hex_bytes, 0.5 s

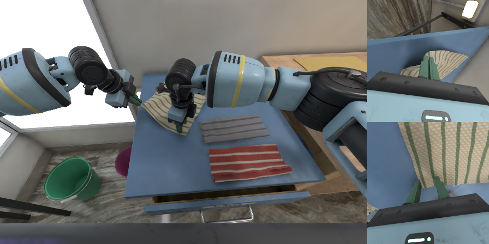R -5 425 316, 0 100 0, 37 0 93, 35. L -171 377 390, 29 90 33, 11 -37 92, 1. Base. Head 0 52. Camera 571, 0 79 62, 100 0 0

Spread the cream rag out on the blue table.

7F77FD86D800800800AE5800800800800800800FFF800800800800800
